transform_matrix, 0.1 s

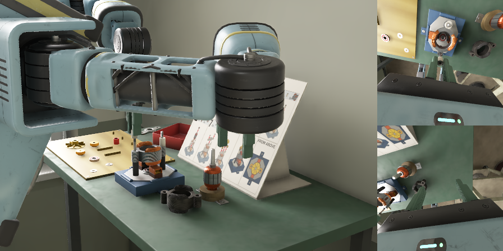R 414 -319 162, 0 0 -100, -12 -99 0, 75. L 357 -31 141, 0 0 -100, -9 -100 0, 14. Base. Camera -297 -1055 500, 60 75 -28, 78 -63 0
right matrix: 0.993 -0.116 0.001 0.414 -0.116 -0.993 0.000 -0.319 0.001 0.000 -1.000 0.162; gripper: 0.075
left matrix: 0.996 -0.094 0.000 0.357 -0.094 -0.996 0.002 -0.031 0.000 -0.002 -1.000 0.141; gripper: 0.014
base: 0.000 0.000 0.000

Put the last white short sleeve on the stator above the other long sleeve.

left matrix: 0.996 -0.094 -0.001 0.357 -0.094 -0.996 0.001 -0.031 -0.001 -0.001 -1.000 0.137; gripper: 0.009
